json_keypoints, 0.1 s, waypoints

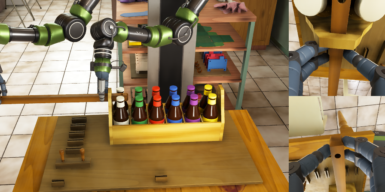R 589 -612 937, -5 12 -99, -99 -14 4, 13, tips 0 -15 144, 12 16 146, -12 16 146. L 538 -246 940, -3 -7 -100, 99 13 -4, 19, tips 0 18 145, 12 -18 147, -12 -18 147. Base. Camera 1645 1 1599, -86 -7 -51, -8 100 0
{"right": {"points": [595.5, -626.3, 1056.1, 605.7, -609.4, 936.5, 572.6, -614.2, 937.7], "thumb": [0.0, -15.0, 144.5], "index": [11.5, 15.6, 146.0], "middle": [-11.5, 15.5, 146.1]}, "left": {"points": [541.9, -237.0, 1059.5, 557.9, -243.5, 939.1, 519.0, -248.6, 940.6], "thumb": [0.0, 18.2, 145.1], "index": [11.5, -18.2, 147.2], "middle": [-11.5, -18.1, 146.9]}, "base": [0.0, 0.0, 0.000]}

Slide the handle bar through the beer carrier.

{"right": {"points": [592.2, -575.1, 1056.5, 595.5, -557.8, 937.4, 575.7, -560.6, 938.1], "thumb": [0.0, 3.5, 136.2], "index": [11.5, -1.8, 139.0], "middle": [-11.5, -3.2, 137.4]}, "left": {"points": [541.1, -236.8, 1088.0, 563.3, -241.9, 967.4, 513.0, -248.8, 969.2], "thumb": [0.0, 26.3, 145.1], "index": [11.5, -26.2, 146.8], "middle": [-11.5, -26.1, 146.4]}, "base": [0.1, -0.1, -0.001]}
